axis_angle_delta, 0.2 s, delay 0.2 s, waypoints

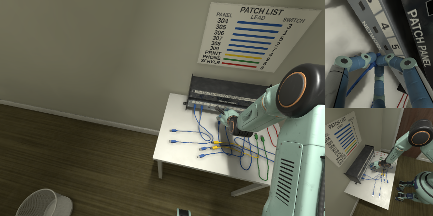R 600 -31 85, 77 0 -64, 32 -87 38, 5, tips 0 -14 145, 3 2 141, -12 8 145. Base. Camera 47 226 758, 61 13 -79, 21 -98 0

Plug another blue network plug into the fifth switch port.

position: 0.5 0.0 0.0; gripper: 0.0; thumb: 0.0 0.9 -0.5; index: 0.0 -0.1 0.0; middle: 0.9 -1.2 -0.7
base: 0.0 0.0 0.0
